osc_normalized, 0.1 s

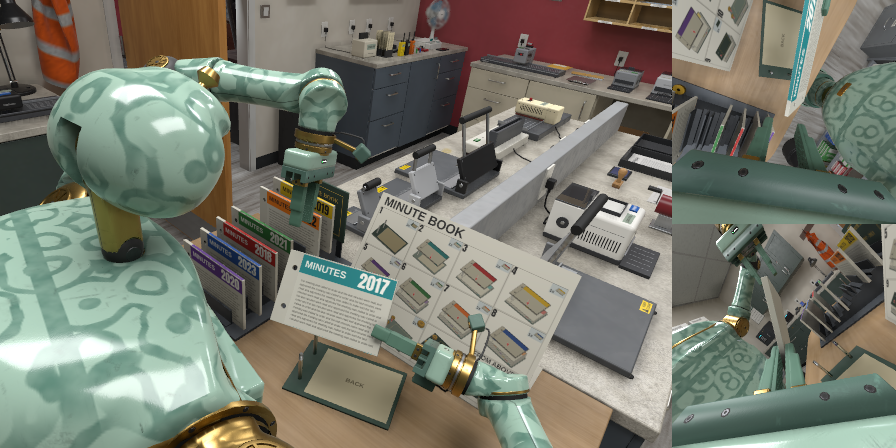R 417 -24 174, -43 90 11, 69 40 -61, 6. L 387 177 302, -23 -13 -97, -87 -42 26, 32. Base. Camera -22 -406 715, 55 66 -51, 79 -60 8

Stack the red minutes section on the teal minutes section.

[0.013, -0.027, -0.028, -0.088, 0.137, -0.003, 1.00, -0.004, 0.148, -0.045, 0.026, -0.043, -0.047, 0.43, 0.000, 0.000, 0.000]
